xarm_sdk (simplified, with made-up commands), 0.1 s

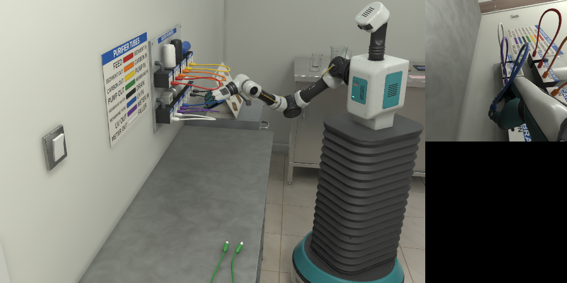R 619 -435 993, 62 -43 -66, 74 60 30, 2, tips 16 35 123, 16 59 125, 7 45 63, -10 42 56, -22 42 51. Base. Camera 1438 1318 1668, -40 -82 -40, -90 44 0
arm.set_servo_cartesian([618.8, -434.6, 993.4, 155.3, 43.5, 111.5])
arm.set_gripper_position(19)
arm.move_thumb(15.6, 34.9, 123.2)
arm.move_index(15.8, 58.8, 124.8)
arm.move_middle(6.7, 45.4, 63.0)
arm.move_ring(-9.8, 42.4, 56.0)
arm.move_little(-22.1, 42.1, 51.1)
base.move(0.0, 0.0, 0.0)

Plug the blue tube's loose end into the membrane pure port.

arm.set_servo_cartesian([624.3, -433.2, 1023.7, 152.3, 54.2, 116.8])
arm.set_gripper_position(0)
arm.move_thumb(20.4, 70.4, 105.2)
arm.move_index(23.4, 23.5, 105.3)
arm.move_middle(6.6, 45.4, 62.8)
arm.move_ring(-9.9, 42.5, 55.8)
arm.move_little(-21.8, 42.2, 51.2)
base.move(-0.2, 0.1, 0.0)
